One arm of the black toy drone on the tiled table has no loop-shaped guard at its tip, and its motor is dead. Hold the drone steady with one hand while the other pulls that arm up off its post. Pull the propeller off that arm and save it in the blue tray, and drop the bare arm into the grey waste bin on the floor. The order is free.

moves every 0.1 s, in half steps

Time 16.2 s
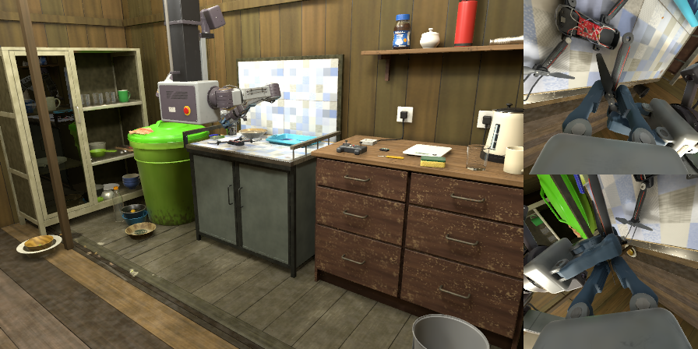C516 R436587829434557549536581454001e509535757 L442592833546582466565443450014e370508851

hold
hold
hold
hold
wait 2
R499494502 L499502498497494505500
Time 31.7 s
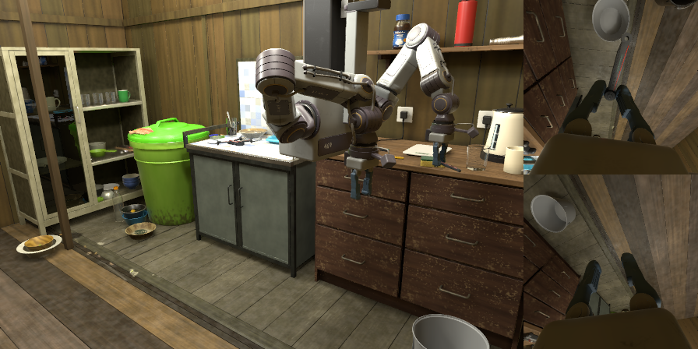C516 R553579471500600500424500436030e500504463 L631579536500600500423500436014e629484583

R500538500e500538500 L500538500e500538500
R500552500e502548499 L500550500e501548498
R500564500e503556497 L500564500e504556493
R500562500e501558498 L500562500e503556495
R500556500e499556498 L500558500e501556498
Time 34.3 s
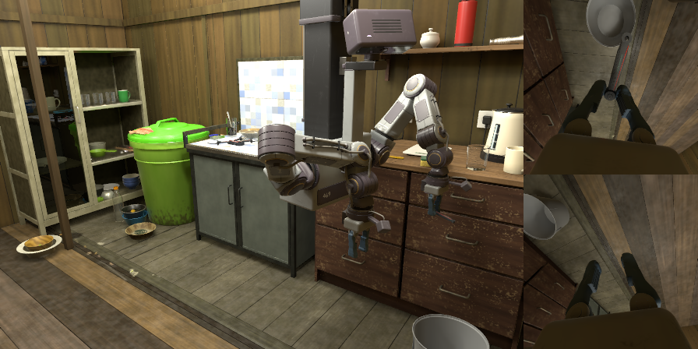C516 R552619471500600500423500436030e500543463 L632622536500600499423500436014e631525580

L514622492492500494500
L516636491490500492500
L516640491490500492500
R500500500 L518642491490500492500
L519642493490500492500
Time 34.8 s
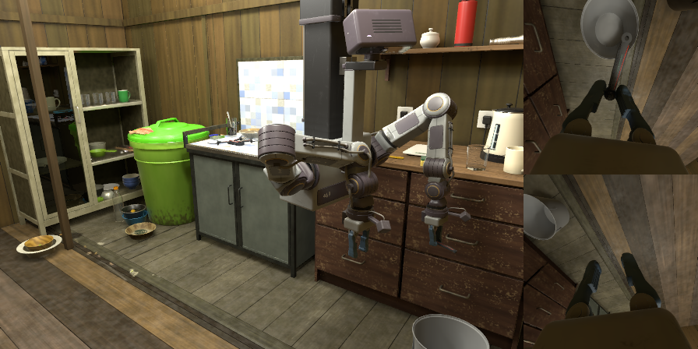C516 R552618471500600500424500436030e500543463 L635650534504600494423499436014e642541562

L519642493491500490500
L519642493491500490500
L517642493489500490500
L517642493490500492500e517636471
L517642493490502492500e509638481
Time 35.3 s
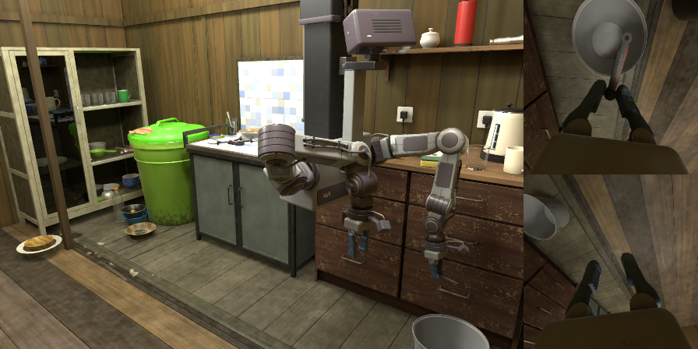C516 R552618471500600500423500436030e500543463 L639680532510599488423500436014e648568550

L519642493490502492500
L518642491490500492500
L518642491490500492500
L517640493492500492500
L517634493492500492500
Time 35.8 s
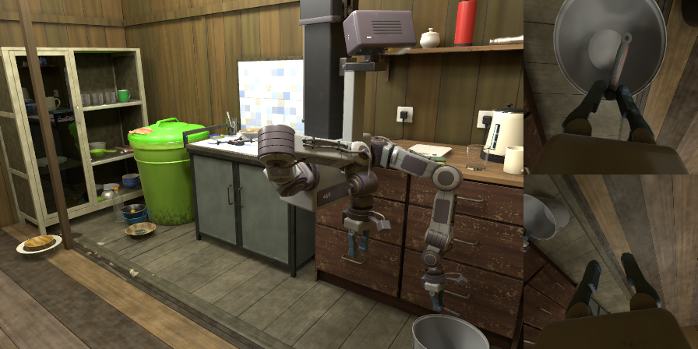C516 R553618471500600500424500436030e500544463 L643710530515597482423500436014e645597548

L513614494492500492500
L511590495
L505556497
hold
L502508499498500499500
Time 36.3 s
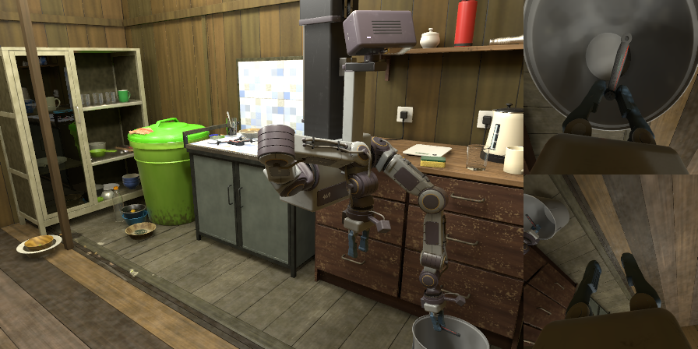C516 R552618471500600500424500436030e500544463 L645728530518596478423500436014e637615551

hold
hold
hold
L499500498500500500531
hold
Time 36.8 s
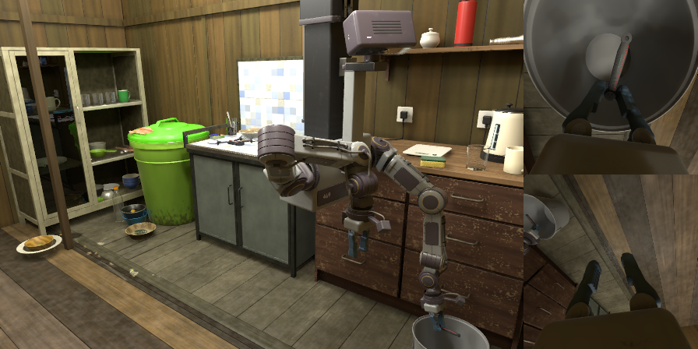C516 R552618471500600500424500436030e500544463 L645728530519596477423500436014e637615552

hold
L500500500
hold
hold
hold
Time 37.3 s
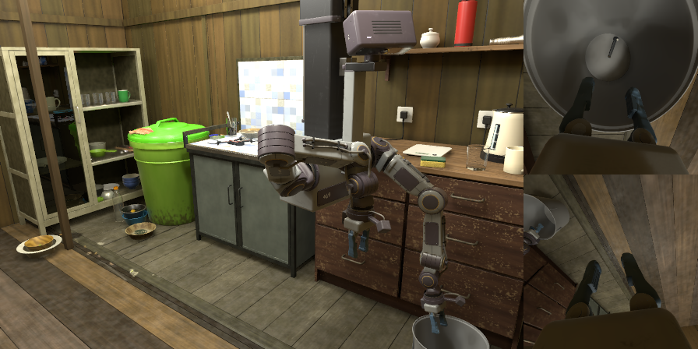C516 R552618471500600500424500436030e500544463 L645728529519596477423500436045e637615551

hold
L499486502
L494464508
L490434515
L483410521
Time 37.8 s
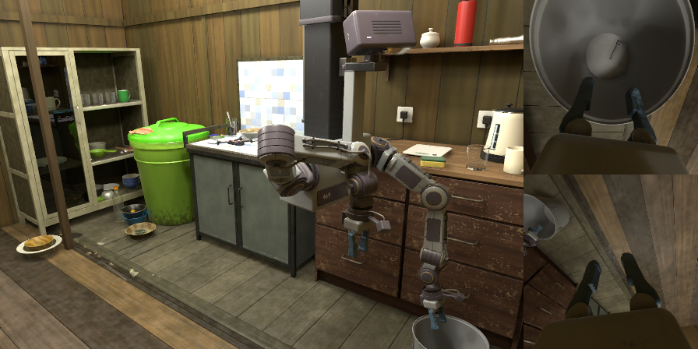C516 R552618471500600500424500436030e500544463 L644725530519596477423500436045e640610550

L480394526
L479386529
L477384529e538396510
L478386527
L480398524
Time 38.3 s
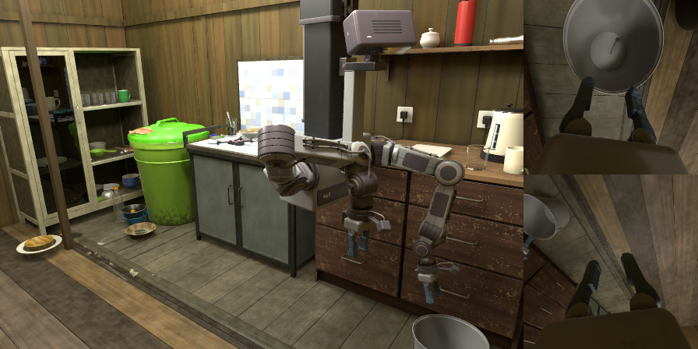C516 R552618471500600500424500436030e500543463 L640702536519596477423500436045e649588551

L482416519
L487442514
L492468508
hold
hold
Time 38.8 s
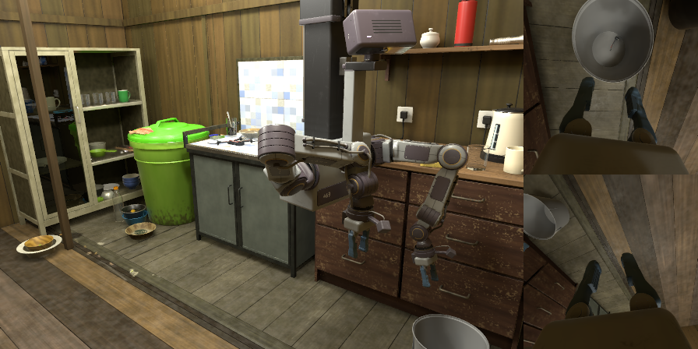C516 R552619471500600500423500436030e500543463 L637688539519596477423500436045e650578552

hold
hold
hold
hold
hold
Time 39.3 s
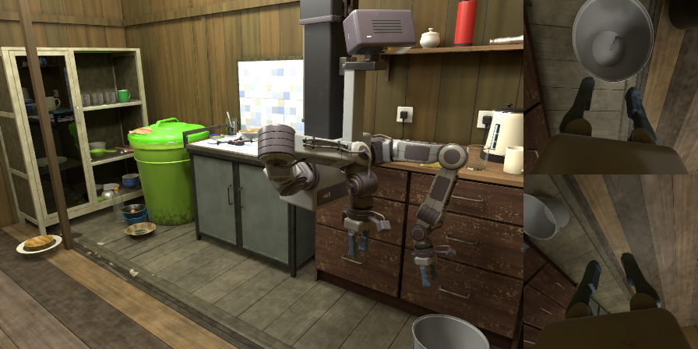C516 R552618471500600500424500436030e500543463 L637688539519596477423500436045e650578552

hold
hold
hold
hold
hold
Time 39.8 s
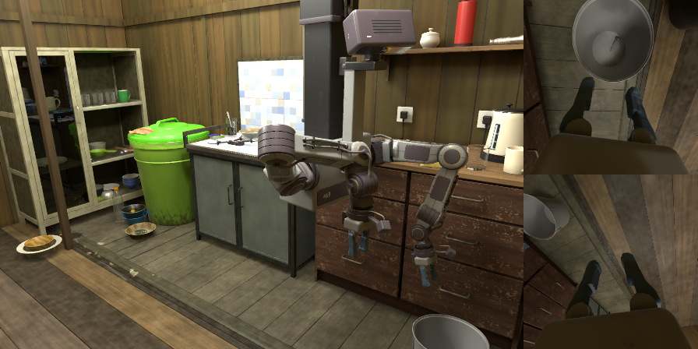C516 R552618471500600500424500436030e500543463 L637688539519596477423500436045e650578552

done
